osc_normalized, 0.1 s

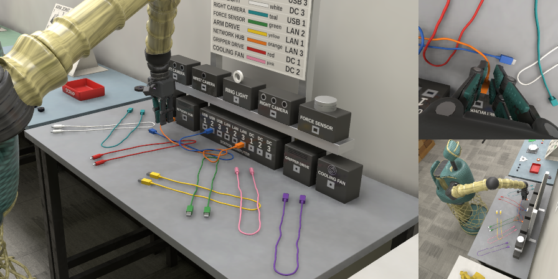R 799 94 61, 9 -1 -100, 10 100 0, 15. Camera -379 -1265 751, 66 64 -39, 70 -71 1

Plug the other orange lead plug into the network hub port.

[0.003, 0.002, -0.005, 0.000, 0.000, 0.000, 1.00]
